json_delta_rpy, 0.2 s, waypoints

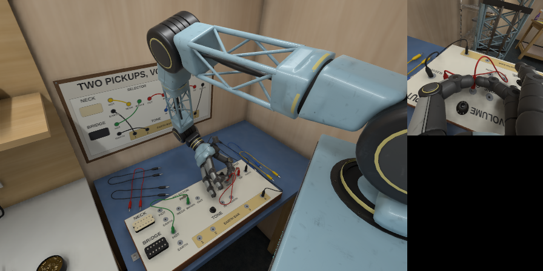R 422 -230 76, -91 14 -38, 10 99 12, 1, tips 0 -15 159, 30 94 176, 0 10 161, -30 95 177. Base. Camera 182 341 724, 44 -68 -59, -84 -55 2

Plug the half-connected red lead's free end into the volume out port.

{"arm": {"position": {"x": 9.6, "y": -0.2, "z": -1.6}, "rotation": {"roll": -0.5, "pitch": -6.6, "yaw": -0.6}, "grip": 0.00, "thumb": {"thumb_x": 0.0, "thumb_y": 20.4, "thumb_z": -14.7}, "index": {"index_x": 0.0, "index_y": -1.0, "index_z": 0.0}, "middle": {"middle_x": 0.0, "middle_y": -28.6, "middle_z": -21.5}, "ring": {"ring_x": 0.0, "ring_y": -0.5, "ring_z": 0.0}}, "base": {"forward": 0.1, "left": 0.0, "turn_left": 0.0}}
